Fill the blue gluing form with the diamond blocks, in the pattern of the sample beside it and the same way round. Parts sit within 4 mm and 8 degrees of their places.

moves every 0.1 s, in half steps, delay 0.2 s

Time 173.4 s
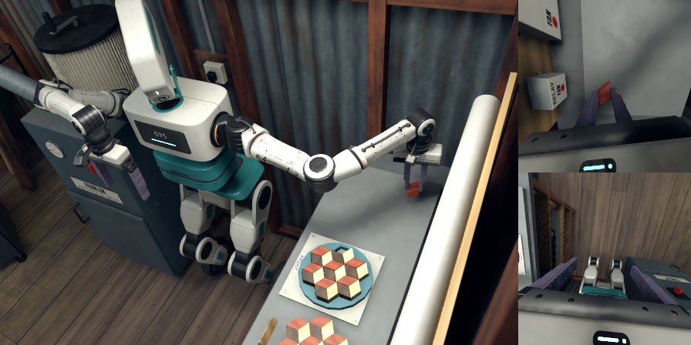C545 R368723469500600500413500549128e318670524 L575776484501600499406501535030e507721462

L414502442500526504500
L414502444500526502500e417498452
L414500444500526502500e408476457
L414500442500526502500e405476463
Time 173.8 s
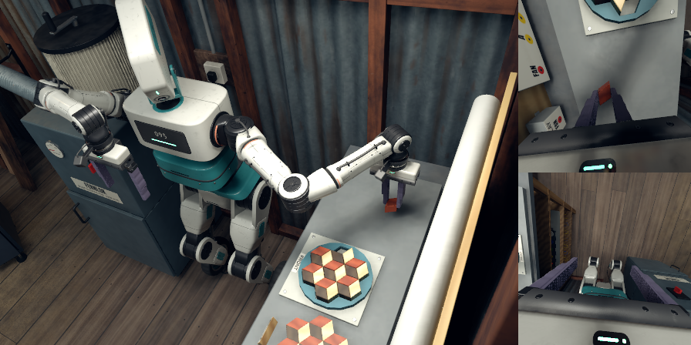C545 R368723469500600500413500548128e318670524 L557776471501600500415501553030e489722448

L416498442500526502500
L416500442502526502500
L416502442500524502500
L416502444500524502500
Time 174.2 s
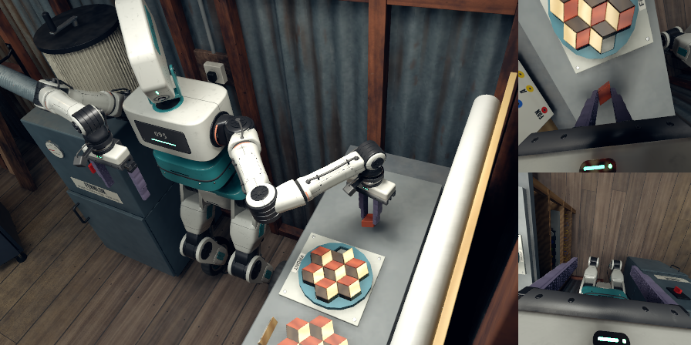C545 R368723469500600500413500549128e318670524 L538776458501600500427501569030e468719439

L425502451500526502500
L441504459500526500500
L460506473500518500500
L478508485500512502500
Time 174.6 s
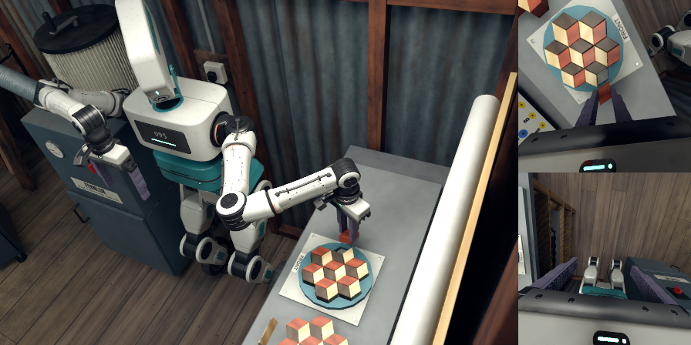C545 R368723469500600500413500549128e318669524 L520776447500600500442500582030e448721437

L491504493
L498502498
L500500500
hold
